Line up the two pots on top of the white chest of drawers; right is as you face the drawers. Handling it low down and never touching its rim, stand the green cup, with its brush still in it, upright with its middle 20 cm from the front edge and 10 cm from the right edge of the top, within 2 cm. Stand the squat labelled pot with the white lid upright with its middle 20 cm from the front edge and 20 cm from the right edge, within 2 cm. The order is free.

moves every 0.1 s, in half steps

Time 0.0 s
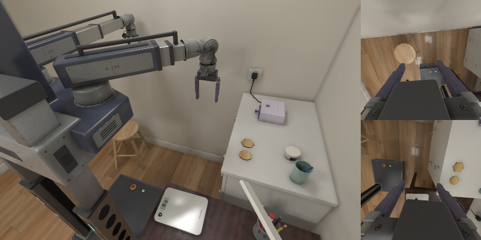C539 R517618431500600500592500462080e493555423 L400617599500600500592500462080e391555576

R499498499 L499498499
R509498495501504499500
R525498485506510497500
R549498473512520495500
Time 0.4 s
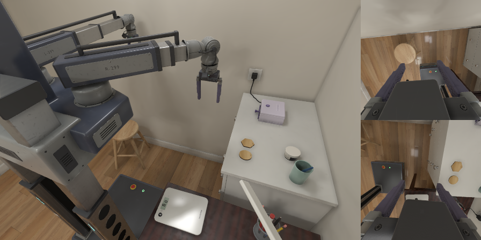C539 R520617429501600502591500458080e494555422 L400618599500600500592500462080e391555576

R569496460514528492500
R582494453517534489500
R587492452517536489500
R587492452516536488500 L499498501
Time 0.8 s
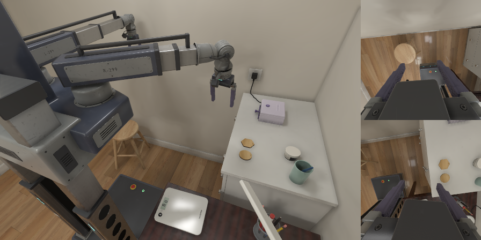C539 R536617420509599513579501439080e503555410 L400617599500600500592500462080e391555576

R587490452515536486500
R587488452515534484500
R587486452515534484500
R588484451513536482500
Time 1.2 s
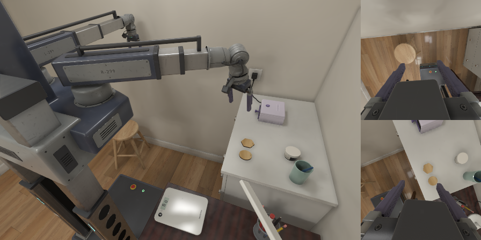C539 R553615411522596519563501422080e512555400 L400617599500600500592500462080e391555576

R587484449511536482500
R587482449511536482500
R588480451511536482500
R587478449509536481500
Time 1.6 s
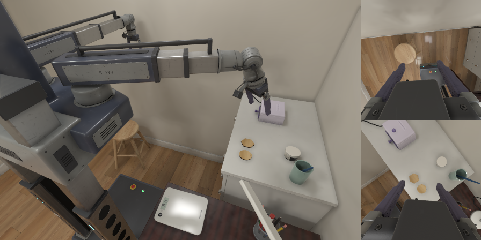C539 R568612402536591518544501410080e520555391 L400617599500600500592500462080e391555576

R585476451506534480500
R585476451505534479500
R584474452505534479500
R571476459503530483500
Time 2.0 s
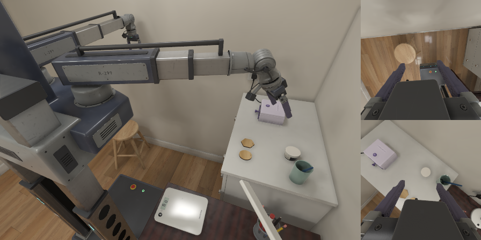C539 R587608391553584511520500402080e528555387 L400617599500600500592500462080e391555576

R552482468502522487500
R529488481500512492500
R510492493
hold
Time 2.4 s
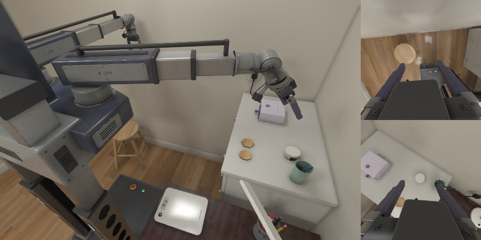C539 R592606388557582507512500401080e531555385 L400617599500600500592500462080e391555576

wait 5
R497496500
hold
R497496500500502500500
hold
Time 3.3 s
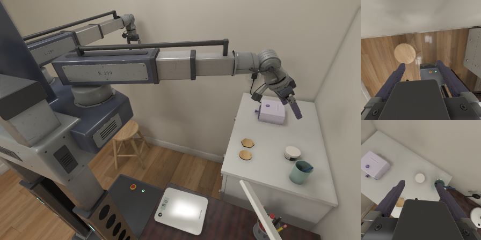C539 R592606388558581507512500401080e531555385 L400617599500600500592500462080e391555576

hold
R497498500
R497502500 L497504500
R497512500e499514499 L497512500e500514500
R499522501e500526500 L497524500e500526500
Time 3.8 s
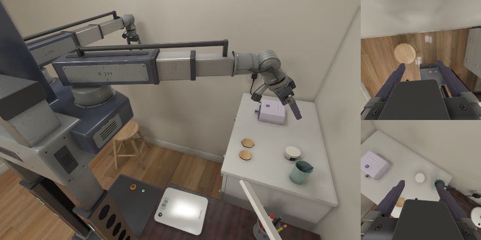C539 R592607388558581507512500401080e531556386 L400618599500600500592500462080e390556576

R499532501e500536500 L500534500e500536500
R499542501e501542499 L500544500e500542500
R497550500e501548499 L500552500e500548500
R497558500e507550499 L497560500e500550500
